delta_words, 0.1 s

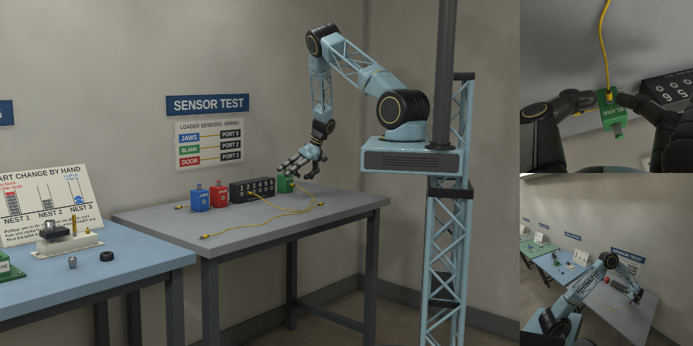R 199 462 2503, -35 93 9, -78 -24 -57, 25, tips 0 -26 158, 30 124 157, 0 23 160, -30 124 157. Base. Camera 1397, 0 17 98, 100 0 0

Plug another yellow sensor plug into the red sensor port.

R right 8 up 2 near 20 tipaway 6 cw 7 tipright 2 open 1t500500500i500500500m500500500r500500500 B500500500
